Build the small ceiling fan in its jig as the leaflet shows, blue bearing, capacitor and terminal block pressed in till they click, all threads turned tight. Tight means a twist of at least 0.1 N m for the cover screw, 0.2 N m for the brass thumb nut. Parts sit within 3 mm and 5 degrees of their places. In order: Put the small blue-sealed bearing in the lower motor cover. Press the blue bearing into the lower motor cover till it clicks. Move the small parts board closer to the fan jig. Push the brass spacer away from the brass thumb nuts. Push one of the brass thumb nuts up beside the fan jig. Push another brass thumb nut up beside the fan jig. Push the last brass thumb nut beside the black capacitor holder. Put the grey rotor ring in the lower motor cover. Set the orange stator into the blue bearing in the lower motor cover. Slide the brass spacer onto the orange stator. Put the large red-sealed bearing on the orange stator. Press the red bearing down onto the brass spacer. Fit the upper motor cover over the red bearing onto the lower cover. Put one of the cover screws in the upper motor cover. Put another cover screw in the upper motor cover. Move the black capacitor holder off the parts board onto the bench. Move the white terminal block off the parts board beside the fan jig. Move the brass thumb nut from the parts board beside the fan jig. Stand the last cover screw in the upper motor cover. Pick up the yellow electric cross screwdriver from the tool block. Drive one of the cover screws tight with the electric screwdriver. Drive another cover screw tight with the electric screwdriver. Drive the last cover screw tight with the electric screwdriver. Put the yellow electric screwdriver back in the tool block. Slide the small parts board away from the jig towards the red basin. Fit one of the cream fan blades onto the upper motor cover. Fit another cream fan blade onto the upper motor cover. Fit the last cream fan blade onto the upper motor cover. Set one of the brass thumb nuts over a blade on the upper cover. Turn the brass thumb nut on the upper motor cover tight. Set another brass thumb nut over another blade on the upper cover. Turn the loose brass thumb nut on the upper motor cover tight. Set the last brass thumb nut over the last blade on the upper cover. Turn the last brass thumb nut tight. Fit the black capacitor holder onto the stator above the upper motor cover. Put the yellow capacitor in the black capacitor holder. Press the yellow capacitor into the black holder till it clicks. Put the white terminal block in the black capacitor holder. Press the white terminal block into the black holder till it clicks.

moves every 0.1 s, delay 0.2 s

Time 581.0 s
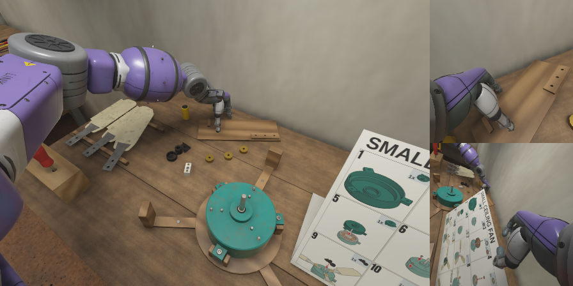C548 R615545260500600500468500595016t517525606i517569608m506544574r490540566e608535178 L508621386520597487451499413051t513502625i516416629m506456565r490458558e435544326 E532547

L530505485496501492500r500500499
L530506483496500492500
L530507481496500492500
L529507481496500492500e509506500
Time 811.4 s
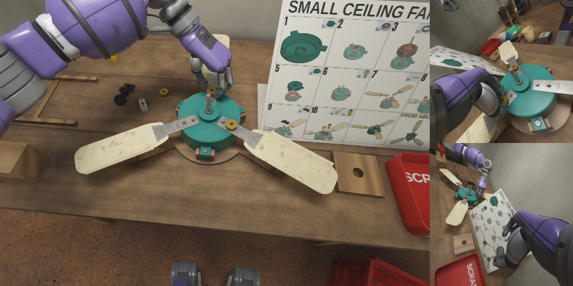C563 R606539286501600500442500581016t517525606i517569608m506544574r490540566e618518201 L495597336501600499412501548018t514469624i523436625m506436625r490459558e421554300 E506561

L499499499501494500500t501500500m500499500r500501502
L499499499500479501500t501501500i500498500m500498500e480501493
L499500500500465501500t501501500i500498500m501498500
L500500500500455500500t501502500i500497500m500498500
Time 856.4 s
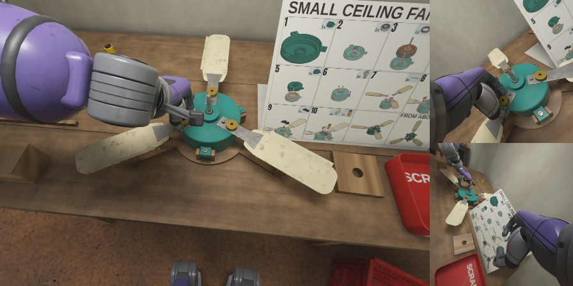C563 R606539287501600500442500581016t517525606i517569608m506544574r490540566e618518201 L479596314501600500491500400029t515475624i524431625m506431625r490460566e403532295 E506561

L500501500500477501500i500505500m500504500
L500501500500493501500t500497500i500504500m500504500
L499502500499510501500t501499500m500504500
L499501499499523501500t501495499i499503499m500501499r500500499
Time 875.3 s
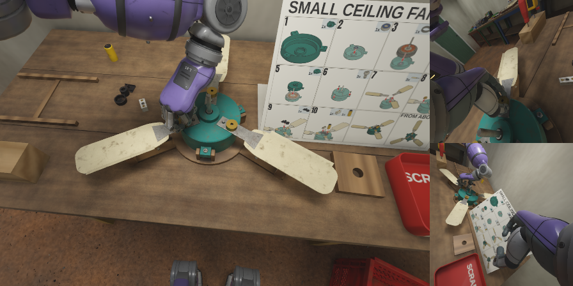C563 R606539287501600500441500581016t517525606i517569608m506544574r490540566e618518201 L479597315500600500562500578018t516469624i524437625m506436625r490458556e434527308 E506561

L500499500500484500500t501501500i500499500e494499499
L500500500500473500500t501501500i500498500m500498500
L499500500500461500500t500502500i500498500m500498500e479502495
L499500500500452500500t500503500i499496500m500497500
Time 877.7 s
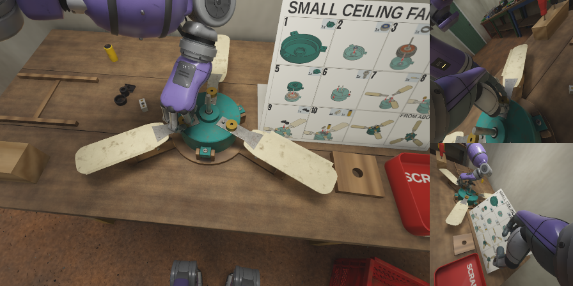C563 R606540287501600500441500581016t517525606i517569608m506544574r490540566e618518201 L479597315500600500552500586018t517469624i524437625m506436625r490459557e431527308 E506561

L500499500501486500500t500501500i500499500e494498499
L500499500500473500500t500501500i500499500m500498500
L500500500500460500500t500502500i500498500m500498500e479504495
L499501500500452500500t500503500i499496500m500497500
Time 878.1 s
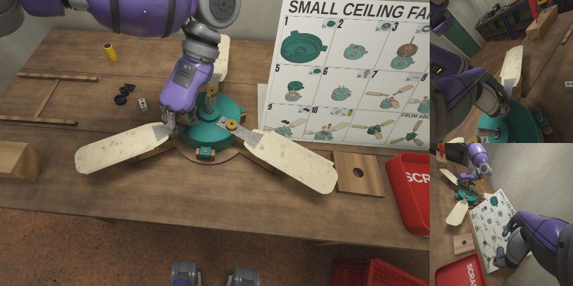C563 R606539286501600500441500581016t517525606i517569608m506544574r490540566e618518201 L479596315500600501549499587022t517472624i524435626m506434626r490460559e433526308 E506561

L498500501500447500500t500503500e463502488
L499500500500447499500i500498500r500500501
L499500500500447499500t499501500m500499500r500500504e458499481
L499500499500447499500t498496500i501504500m500503500r500500507
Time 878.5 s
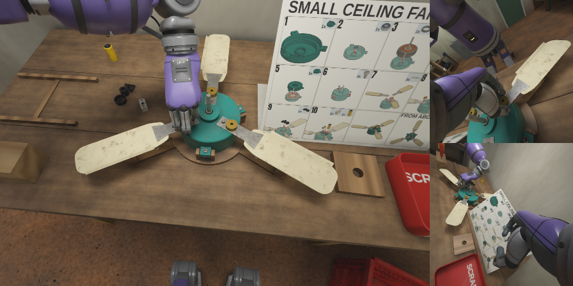C563 R606539287501600500441500581016t517525606i517569608m506544574r490540566e618518201 L479596315500600501483499598028t517474625i523431626m506432625r490460559e421528305 E506561

L499500499500455499500t498494500i500506500m500505500
L500500499500466499500i500506500m500505500e474496483
L500501500500483500500t500499500i500501500m500501500
L500501500500498500500t502492498i499503499m500503498r500500499
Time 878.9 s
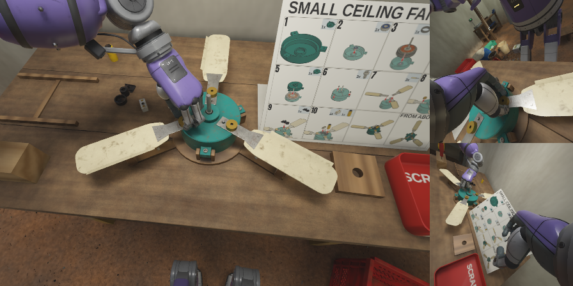C563 R606539287501600500441500581016t517525606i517569608m506544574r490540566e618518201 L479597315500600501423500564022t515471625i524435626m506434626r490460566e405528297 E506561

L500501500500514500500t503485495i499507497m500507496r500500497
L500501501500527500500t502487496
L500501500500540500500t502486496i499508498m500507498r500500497e532503520
L501500500500550500500r500500497
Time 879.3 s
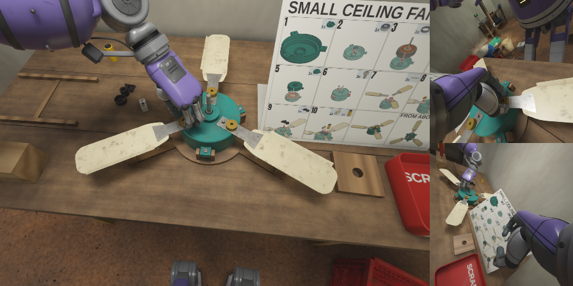C563 R606539287501600500442500581016t517525606i517569608m506544574r490540566e618518201 L479597315500600501425500567019t515469624i524436625m506436625r490460564e403527296 E506561

L501500500500554501500t500486496e544500521
L501500500500554501500t500484495i499509497m500507497r500500497
L500500500500553501500t500482494i499510497m500508497r500499497e538497513
L500500500500553501500t500481494
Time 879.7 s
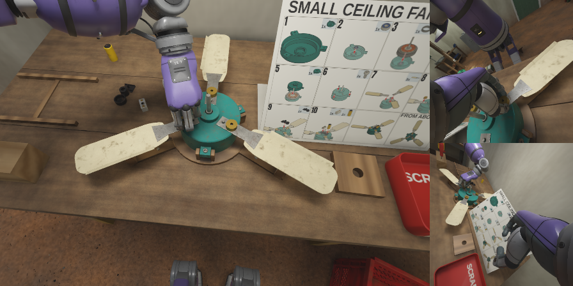C563 R606539287501600500442500581016t517525606i517569608m506544574r490540566e618518201 L479597315500600501486500599018t516469624i524436625m506436625r490460561e418528304 E506561

L500500500500546501500r500499497e528495507
L500500500500535500500i498509497
L500500500500519500500r500499498
L500500500500507500500
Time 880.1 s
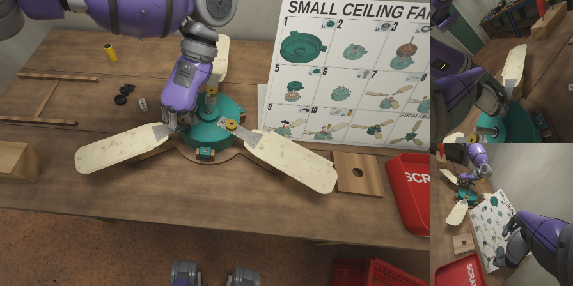C563 R606539287501600500441500581016t517525606i517569608m506544574r490540566e618518201 L479597315500600500553500585018t516469624i524437625m506436625r490458557e432527308 E506561

hold
hold
L500499500500497500500t500486496i499507498m500506498r500499500
L500499500500494500500t500495498i500502499m500502499r500499500
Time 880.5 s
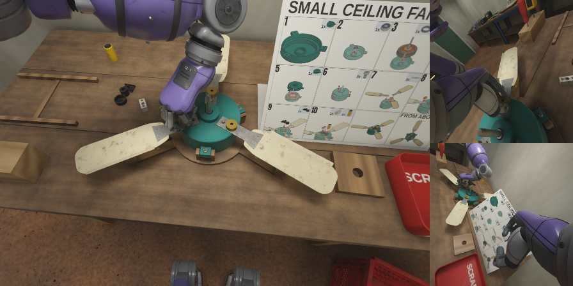C563 R606539287501600500441500581016t517525606i517569608m506544574r490540566e618518201 L480597315500600500563500578018t515469624i524437625m506436625r490458556e434527308 E506561

L500499500500485500500t500501500i500499500m500499500r500501500e494500499
L499499500500474500500t500501500i500499500m500499500r500501500
L499499500500462500500t501501500i500498500m500499500e479502495
L500500500500454500500t501502500i500498500m500498500
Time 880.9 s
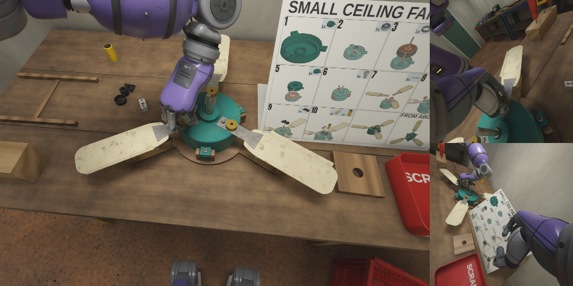C563 R606539286501600500442500581016t517525606i517569608m506544574r490540566e618518201 L479596315500600500550500587021t515471624i525435625m506435625r490458556e433527308 E506561

L500501500500451500500t501504500i500496500m500496500e468502490
L499501500500450499500t500504500m500497500r500500501
L499500499500450499500i499498500r500501505e460499483
L499500499500450499500r500502506
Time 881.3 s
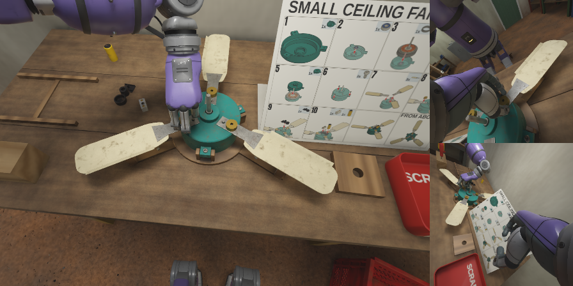C563 R606539286501600500441500581016t517525606i517569608m506544574r490540566e618518201 L479596315499600500487500599027t516474624i524432625m506432625r490458556e422528305 E506561

L499500499500458500500r500502506
L499500500500468499500r500501505e476497485
L500500500500483499500
L500500500500496499500
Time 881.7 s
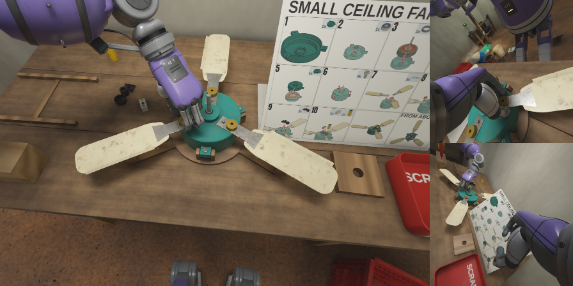C563 R606539286501600500442500581016t517525606i517569608m506544574r490540566e618518201 L479596315500600500429499570030t516476624i524431625m506431625r490460563e407528298 E506561

L500502499500502500500r500500501
L500501500
hold
hold
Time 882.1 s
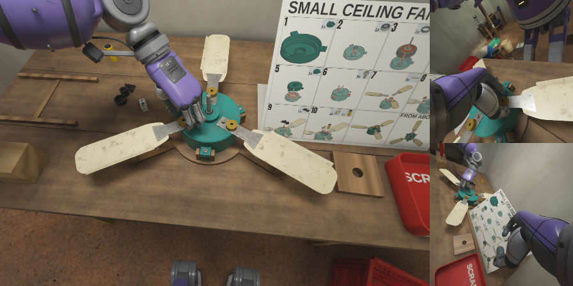C563 R606539287501600500441500581016t517525606i517569608m506544574r490540566e618518201 L479597315500600500423500564030t516476624i524431625m506431625r490460565e403527296 E506561

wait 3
L500499500500498500500
L500498500500496500500
L500499500500495500500
L500500500499495500500t499498500i500503500m500503500
L500500500499494500500t499496500i500505500m500505500
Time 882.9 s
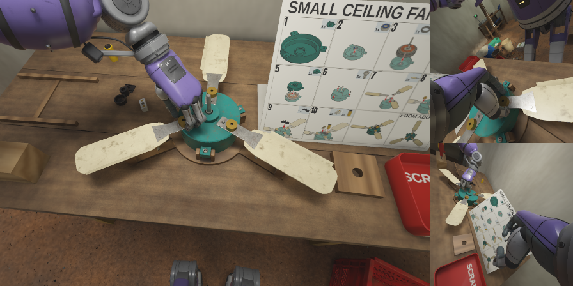C563 R606539287501600500441500581016t517525606i517569608m506544574r490540566e618518201 L479596315500600500422500563030t516476624i524431625m506431625r490460566e403527296 E506561

L500500500500494500500t500496500i500505500m500505500
L500501500500498500500t500496500i500505500m500505500
L500501500500505500500t500496500i500501500m500501500
L500501501500516500500t500501500i500501500m500501500
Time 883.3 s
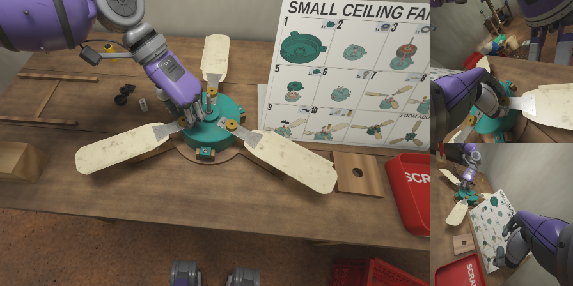C563 R606539287501600500441500581016t517525606i517569608m506544574r490540566e618518201 L479596315500600500417500556023t515472624i524435625m506435626r490460566e401527295 E506561

L500501501500527500500t501493498i499504499m500504498r500499499e521502514
L500501501500540500500t501486496i499509498m500508497r500500497
L500500500500548500500t501481494i499511497m500510496e537501520
L500500500500553500500i499511496r500500497
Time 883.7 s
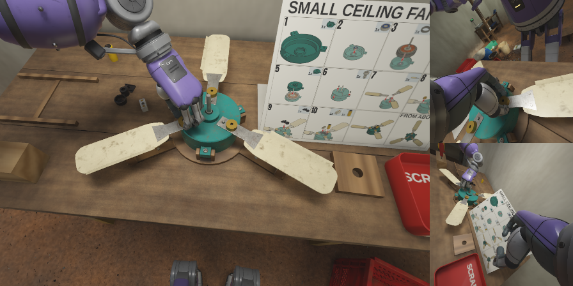C563 R606539287501600500442500581016t517525606i517569608m506544574r490540566e618518201 L479597315500600500431500572020t515471624i524436626m506436626r490460565e406528298 E506561

L500500500501554501500t501482494i498511496m499510496r500500497e542498517
L501500500501555501500
L501500500500551500500t502481494i498510497r500499497e534494510
L501500500499545500500m500510496r500499497
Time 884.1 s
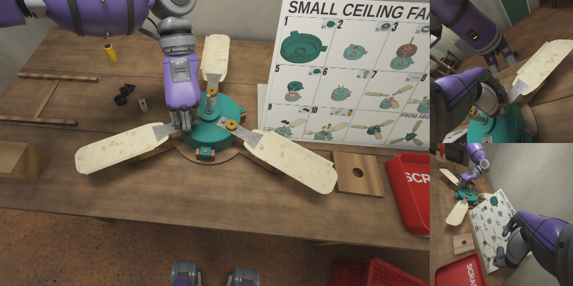C563 R606539287501600500442500581016t517525606i517569608m506544574r490540566e618518201 L479597315501600500497500600018t515470624i524438625m506437625r490460562e422529305 E506561

L500499500500534500500t501486496i499508498m500507497r500500498
L500499500501518500500t500495499i499503499m500502499r500501501
L500499500501502500500t500501500i500499500m500499500r500501502
L500499500500485500500t500501500m500499500
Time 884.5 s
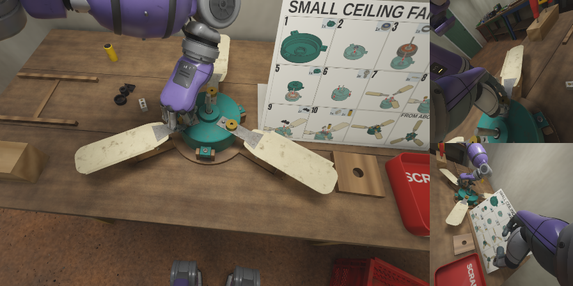C563 R606539286501600500442500581016t517525606i517569608m506544574r490540566e618518201 L479596315501600499557500582018t515470624i524437625m506437625r490459558e433527308 E506561

L500499500500472500500t500502500i500499500m500499500e487501497
L500500500500460500500t500502500i500498500m500498500
L499500501500451500500t500504500i500496500m500496500e471502492
L499501500499448500500t500502500
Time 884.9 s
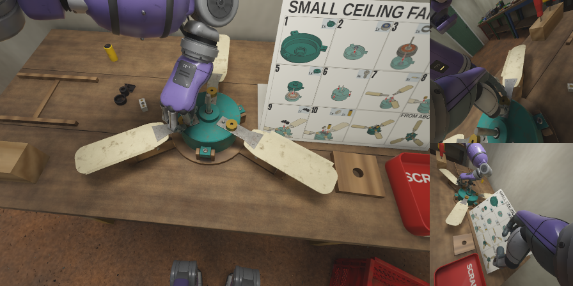C563 R606539287501600500441500581016t517525606i517569608m506544574r490540566e618518201 L479596315500600500545500590022t515472624i524435626m506435625r490460560e431527308 E506561

L499500500499447500500t500502500r500500502e461501485
L499500499500446499500m500499500r500500504
L499499500500449499500t500497500i499504500m501503500r500500506e459497479
L499500499500455499500t500495500i499506500m501505500
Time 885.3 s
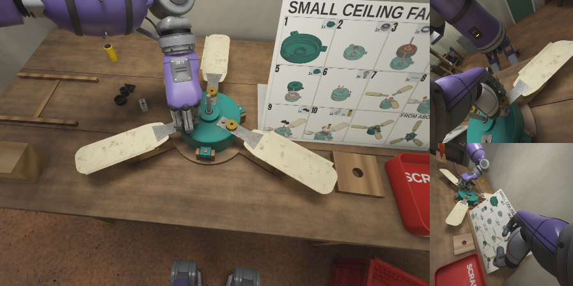C563 R606539287501600500441500581016t517525606i517569608m506544574r490540566e618518201 L479597315499600500472500596028t515474624i524431626m506432625r490460560e417529303 E506561

L500500499500464500500i500506500m500505500
L500500500500481500500t500496500i500501499m500500499
L500501501500498499500i500503499m500503499
L500502501500515499500t501491497i499507498m500506498r500499498
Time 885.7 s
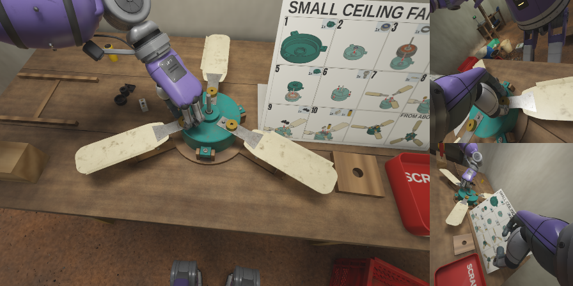C563 R606539287501600500442500581016t517525606i517569608m506544574r490540566e618518201 L479596315500600500421500561021t515471624i524436626m506434626r490460566e403528296 E506561

L500501500500528500500t502484495i498511497m500510497r500500497e521501514
L500501500500540500500t502482494i498512497
L500501500500549500500t501482494m499509496r500500497e540500522
L501501500500553500500r500500497
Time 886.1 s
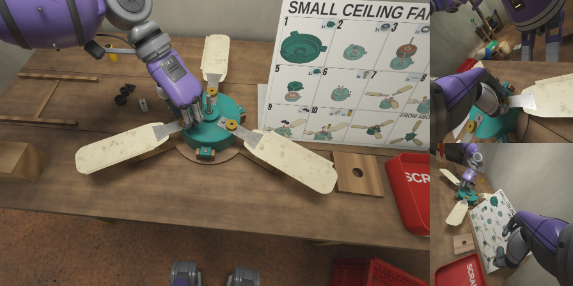C563 R606539287501600500442500581016t517525606i517569608m506544574r490540566e618518201 L479597315500600500431500572018t515469624i524437625m506436625r490460565e406528298 E506561

L501500500500554501500
L501501500501554501500i498511496r500499497e541496514
L501501500501552501500
L501501500500546500500
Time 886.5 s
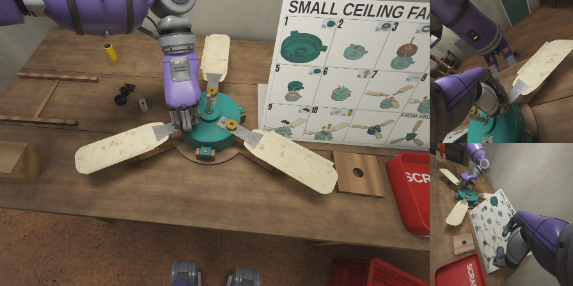C563 R606539286501600500442500581016t517525606i517569608m506544574r490540566e618518201 L479596315501600500497500600017t515469624i524437626m505437625r490460561e422529305 E506561

L501501500500535500500t501487496i499509497m501506498r500500498
L500500500500519500500t500495499i500503500m500502500r500501500
L500499500500503501500t500501500i500499500m500499500r500500501e504497501
L500500500500486501500t500501500i499499500e496498499
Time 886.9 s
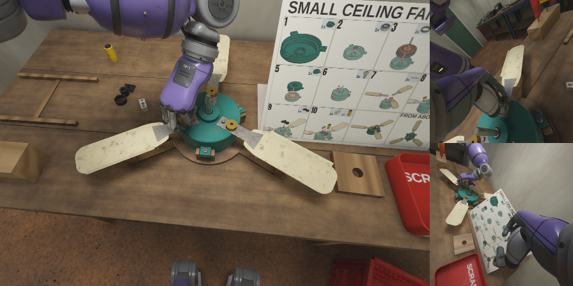C563 R606539287501600500441500581016t517525606i517569608m506544574r490540566e618518201 L479597315501600500556500583017t516469624i524437625m506437625r490459559e433528308 E506561

L500500500501473500500t500501500i499498500m500498500
L499500500500460500500t500502500i500498500m500498500
L499500500500450500500t500504500i500496500m500496500e469504492
L499501500500446500500m500498500
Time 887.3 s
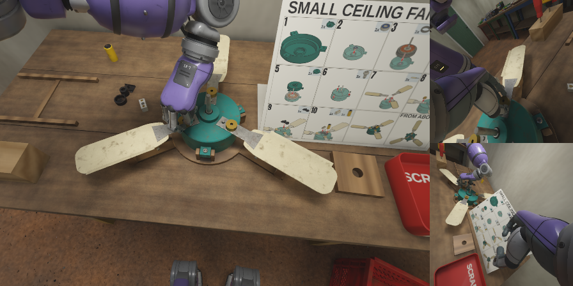C563 R606539287501600500442500581016t517525606i517569608m506544574r490540566e618518201 L479596315500600500545500589021t515471624i524435626m506435625r490459560e431527308 E506561

L499500500500446499500i500497500r500501502e458500484
L499500500500447499500m500499500r500501504
L499500500500449499500t500497500i500505499m501502500r500501506e460497479
L500500499500454500500t500496500i500507499m501504500
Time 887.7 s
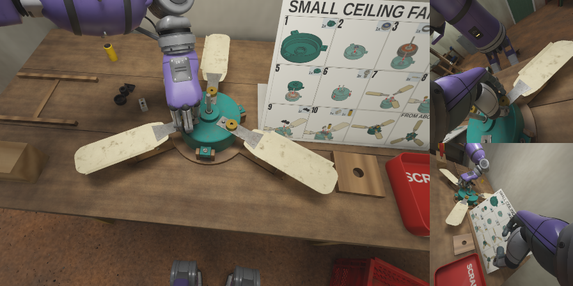C563 R606539286501600500441500581016t517525606i517569608m506544574r490540566e618518201 L479596315500600500472500596028t515475624i524431626m506432625r490459560e417528303 E506561

L500499499500465499500
L500500500500482499500t500497500i500499500m500505500
L500501500500498499500t500497500m500499500
L500501501500515500500t500495499i499503500m500503499r500500499
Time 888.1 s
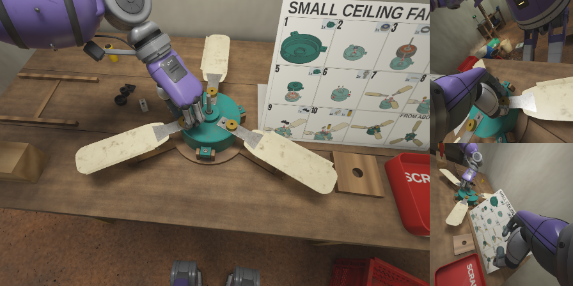C563 R606540287501600500441500581016t517525606i517569608m506544574r490540566e618518201 L479597315500600500420500561022t515472624i524436625m507435625r490460566e403528296 E506561

L500501500500528500500t501488496i499508498m499506497r500500497e521500514
L501501500500540500500t501485495i499510497m499509496
L500501500500549500500t501484495m500509497r500500497
L501501500500553501500t501484495i498509497r500500497e542501520
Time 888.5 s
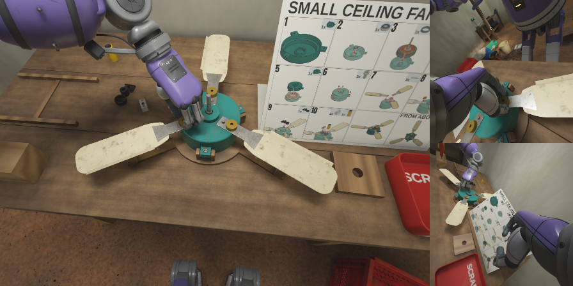C563 R606540287501600500442500581016t517525606i517569608m506544574r490540566e618518201 L479597315501600500430500572019t516470624i524436625m506435625r490460565e406528297 E506561

L501501500500554501500
L500501500500554501500r500499497e540496514
L500501500500552500500i499508498r500499497
L500501500500545501500
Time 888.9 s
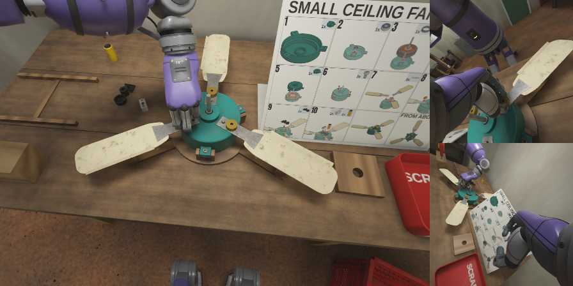C563 R606539287501600500441500581016t517525606i517569608m506544574r490540566e618518201 L479596315500600500496500600017t516469624i524437625m506437625r490460561e422529305 E506561

L500501500500535501500t500484495r500499497e519495504
L500501500501521500500t499489497i499506498m500505498r500499498
L500501500501508500500t499493498i499504499m500503499r500499499
Lt499497499i499502499m500501499r500500502
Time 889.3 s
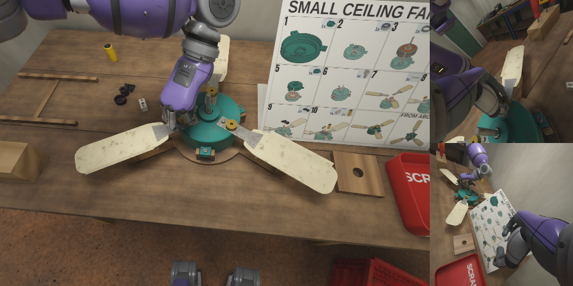C563 R606539286501600500442500581016t517525606i517569608m506544574r490540566e618518201 L479596315500600499557500582017t516469624i524437625m506437625r490459558e433527308 E506561

hold
Lt499497499
L500500500500498500500t500499500i500501500m500501500r500500499
L500499500500495500500t501500500i501500500m500500501r500500498
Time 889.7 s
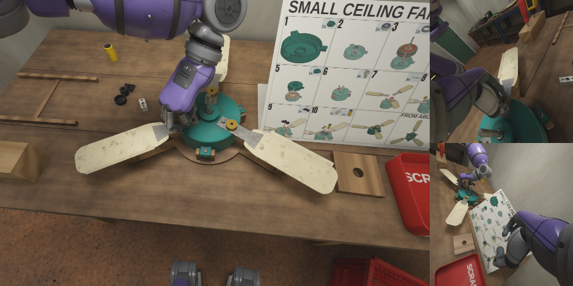C563 R606539286501600500441500581016t517525606i517569608m506544574r490540566e618518201 L479596315500600500562500578019t515470624i523436625m506436625r490458558e434526308 E506561

L500500501500485500500t500501500i500499500m500499500
L500500501500474500500t500501500i500498500m500498500
L499500500500462500500t500502500i500497500m500498500e479504495
L499500500500454500500t500503500i500497500m500497500
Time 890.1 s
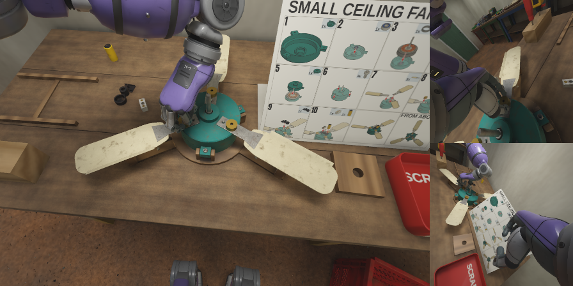C563 R606539286501600500442500581016t517525606i517569608m506544574r490540566e618518201 L479596315500600500554500584021t516471624i524435625m507435625r490458557e433527308 E506561

L499500500500451500500e468501490
L499500500500450499500r500501503
L500499500500450499500t500501500i500499500m500499500r500501505e459499482
L499500499500450499500t500501500r500501506
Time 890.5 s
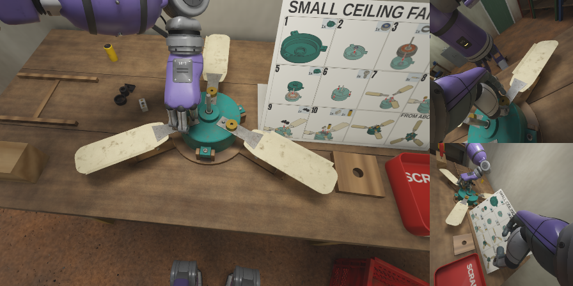C563 R606539286501600500442500581016t517525606i517569608m506544574r490540566e618518201 L479596315499600500495500600027t515474624i524432625m507432625r490458557e422529305 E506561

L499500500500458499500r500501506e466497481
L500501500500468499500
L500501500500483500500r500500503
L500500499500496500500
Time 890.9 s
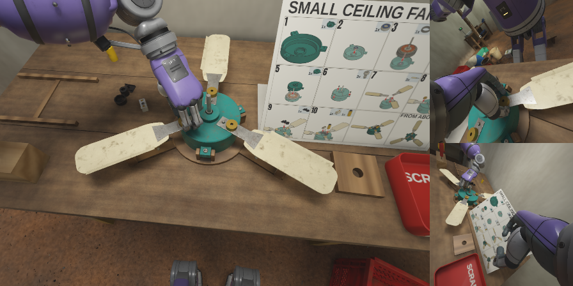C563 R606539287501600500441500581016t517525606i517569608m506544574r490540566e618518201 L479596315500600500433500574029t515475624i524431625m507431625r490460563e407528298 E506561

hold
L500500500500502500500
hold
hold
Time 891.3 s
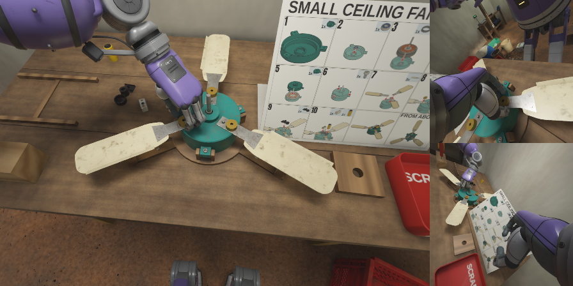C563 R606539287501600500442500581016t517525606i517569608m506544574r490540566e618518201 L479596315500600500423500564029t515475624i524431625m507431625r490460566e403528296 E506561

hold
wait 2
L500501500500498499500t500496500i500505500m500505500
L500501500499497499500t500491500i500509500
L500501500499501500500t500492501i500504500m500505500
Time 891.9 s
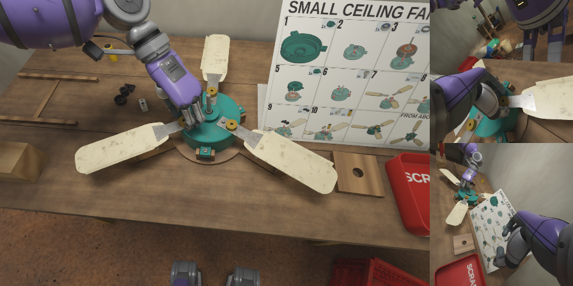C563 R606539287501600500441500581016t517525606i517569608m506544574r490540566e618518201 L479596315500600500424500565029t515475624i524431625m507431625r490460566e404528296 E506561

L500501500500506500500t500501501i499500500m499500500
L500501500500511500500t501492497i499505498m499506498r500500499
L500501500500515500500t502480492i498512496m499511495r500500497
L500500500500521500500t502471488i498516495m500515494e518499511
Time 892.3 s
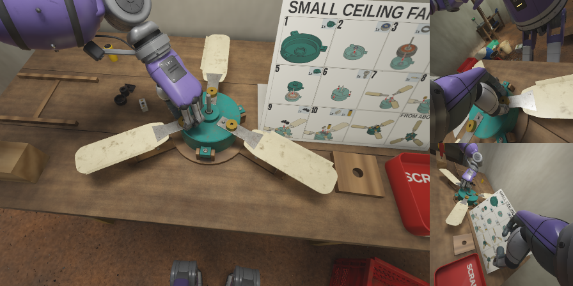C563 R606539287501600500441500581016t517525606i517569608m506544574r490540566e618518201 L479597315501600500426501568022t516471625i524435625m506434626r490460566e404528296 E506561

L501500500501525500500m500513494r500500497
L501499500501527500500i498515495m500514494r500500497
L501500500500527500500
L501500501500527500500t500472488r500499497e523499511
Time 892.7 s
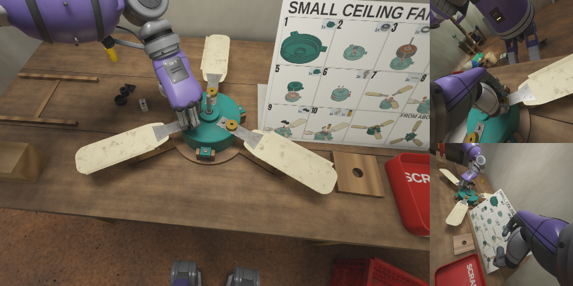C563 R606539287501600500442500581016t517525606i517569608m506544574r490540566e618518201 L479597315501600500450500587017t517469624i524437625m506437625r490460562e410529300 E506561

L501499500500527500500
L501499500501528501500t499472488r500499497
L501500500501528501500
L501500500500527500500e521498507
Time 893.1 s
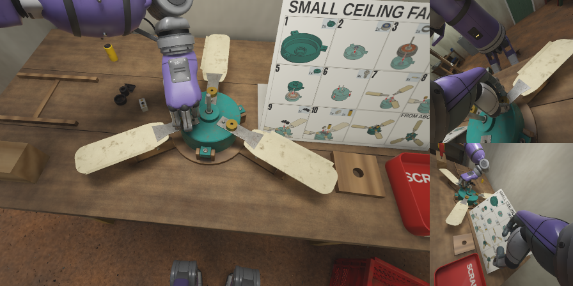C563 R606539286501600500442500581016t517525606i517569608m506544574r490540566e618518201 L479597315501600500487501599016t518469624i524438625m506437625r490459559e419529304 E506561

L501499500500527500500t497473488r500499498
L500499500500528500500
L500500500500527500500e516496504
L499500500500523500500t495474489m500512495r500499500
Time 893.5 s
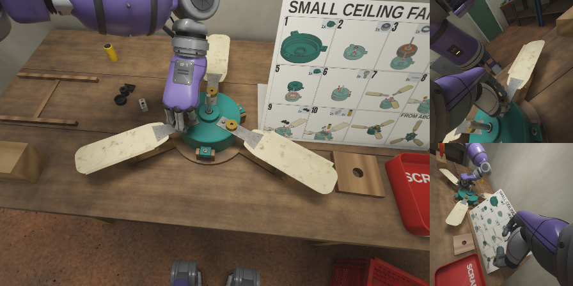C563 R606539287501600500441500581016t517525606i517569608m506544574r490540566e618518201 L480597315501600500526500596016t519468624i524437625m505437625r490458556e427528307 E506561

L499500500500518500500
L499501500500511501500
hold
Lt501477491i497517495m500514494
